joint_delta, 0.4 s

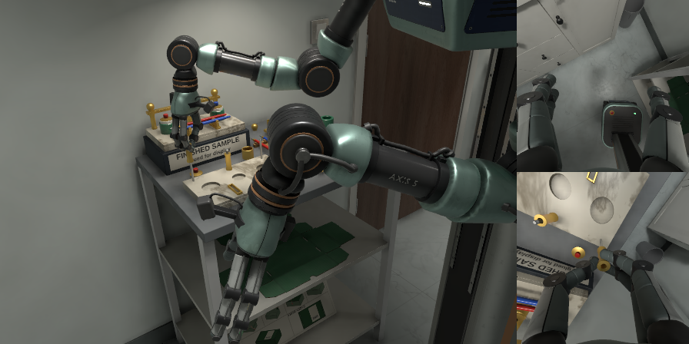R joints 22 9 86 9 -102 -60, 549 -295 130, 9 0 -100, 50 86 5, 1, tips 0 -13 144, 12 4 146, -12 7 146. L joints -13 1 125 1 -87 91, 432 241 141, 42 0 -91, 0 -100 0, 126, tips 0 75 145, 12 -74 147, -12 -74 147. Torso joints 882. Base. Camera 386 656 534, -1 -89 -46, -100 4 -6

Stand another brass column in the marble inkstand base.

R497500476503523497499t500510496i500495498m500490495 B500500500
